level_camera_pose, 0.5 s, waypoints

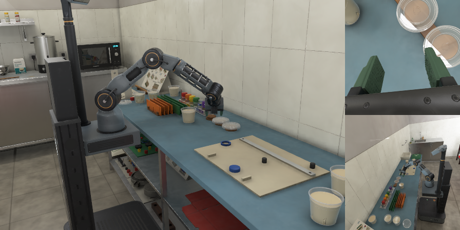R 206 478 1560, 8 75 65, 99 -1 -10, 66. Base. Camera 1390, -1 30 95, 100 4 0
R552619640508575565599499490066 B500500500

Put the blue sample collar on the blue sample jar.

R560630590503577564600499496066
